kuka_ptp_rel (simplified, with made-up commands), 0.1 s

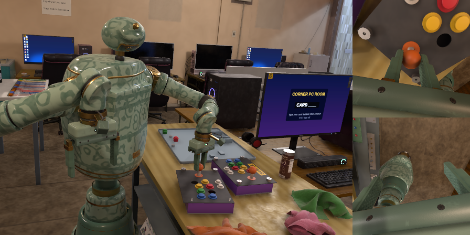R joints -41 77 70 131 158 -147 114, 274 -436 1111, 0 1 -100, -40 -92 -1, 110. L joints 73 30 -82 111 108 -114 -87, 400 92 931, 0 0 -100, -40 -91 0, 29. Torso joints 360. Base. Camera 742 -1028 1463, -37 89 -27, 91 40 7

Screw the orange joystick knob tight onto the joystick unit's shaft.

L: PTP_REL {A1 -0.96, A2 0.02, A3 1.11, A4 0.12, A5 -0.06, A6 -0.97, A7 -11.78}
L: GRIP(0.0)
